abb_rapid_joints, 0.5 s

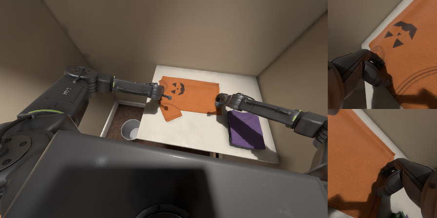R joints 65 55 -104 94 26 -39 78, 531 -277 13, 0 0 -100, 100 0 0, 42, tips 13 12 105, 18 66 105, 3 66 105, -11 67 102, -23 69 92. L joints 67 31 -109 94 23 -58 94, 525 99 13, 0 0 -100, -100 0 0, 42, tips 12 -12 104, 17 -67 105, 3 -66 105, -11 -67 102, -24 -69 92. Torso joints 810. Base. Camera 116 10 639, 44 8 -89, 17 -99 0
T_ROB_R: MoveAbsJ [64.5,54.8,-104.0,93.9,25.5,-38.9,77.9], vmax, fine, tool0;
T_ROB_R: g_MoveTo 41.6;
T_ROB_R: Set_thumb [12.6,11.9,104.5];
T_ROB_R: Set_index [17.7,66.1,105.1];
T_ROB_R: Set_middle [3.1,66.1,105.1];
T_ROB_R: Set_ring [-10.7,67.1,102.3];
T_ROB_R: Set_little [-22.8,68.7,92.0];
T_ROB_L: MoveAbsJ [67.5,31.0,-108.6,94.0,23.3,-58.1,94.3], vmax, fine, tool0;
T_ROB_L: g_MoveTo 41.5;
T_ROB_L: Set_thumb [12.4,-12.3,104.4];
T_ROB_L: Set_index [17.4,-66.6,105.3];
T_ROB_L: Set_middle [3.4,-66.2,105.1];
T_ROB_L: Set_ring [-10.5,-67.1,101.9];
T_ROB_L: Set_little [-23.5,-68.6,92.0];
Set_torso [809.7];
Set_base [0.0,0.0,0.0];

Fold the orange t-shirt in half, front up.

T_ROB_R: MoveAbsJ [64.5,54.8,-103.8,94.0,25.8,-39.1,77.6], vmax, fine, tool0;
T_ROB_R: g_MoveTo 42.1;
T_ROB_R: Set_thumb [12.7,11.9,104.5];
T_ROB_R: Set_index [17.7,66.3,105.2];
T_ROB_R: Set_middle [3.1,66.3,105.3];
T_ROB_R: Set_ring [-10.6,67.2,102.3];
T_ROB_R: Set_little [-22.7,68.9,92.0];
T_ROB_L: MoveAbsJ [67.4,31.1,-108.4,94.0,23.5,-58.2,93.9], vmax, fine, tool0;
T_ROB_L: g_MoveTo 42.6;
T_ROB_L: Set_thumb [12.5,-12.2,104.4];
T_ROB_L: Set_index [17.4,-66.8,105.4];
T_ROB_L: Set_middle [3.5,-66.4,105.3];
T_ROB_L: Set_ring [-10.5,-67.2,101.9];
T_ROB_L: Set_little [-23.5,-68.8,92.0];
